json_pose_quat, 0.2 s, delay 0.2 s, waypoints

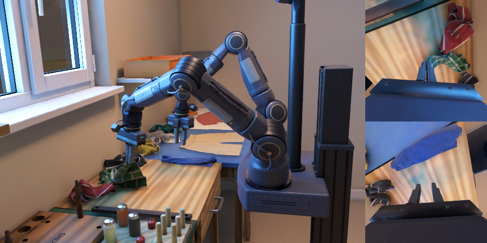R 457 -155 893, 8 0 -100, -93 35 -8, 28. L 577 146 905, 14 0 -99, 90 -42 13, 2. Base. Camera 41 1355 1353, 25 -94 -23, -97 -25 -4
{"right": {"position": [0.457, -0.155, 0.893], "rotation": [0.035, -0.571, 0.820, -0.025], "gripper": 0.028}, "left": {"position": [0.577, 0.146, 0.905], "rotation": [0.037, 0.839, 0.539, 0.059], "gripper": 0.002}, "base": [0.000, 0.000, 0.000]}

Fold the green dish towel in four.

{"right": {"position": [0.467, -0.141, 0.890], "rotation": [0.034, -0.574, 0.818, -0.024]}, "left": {"position": [0.575, 0.150, 0.902], "rotation": [0.043, 0.830, 0.553, 0.053], "gripper": 0.005}, "base": [0.000, 0.000, 0.001]}
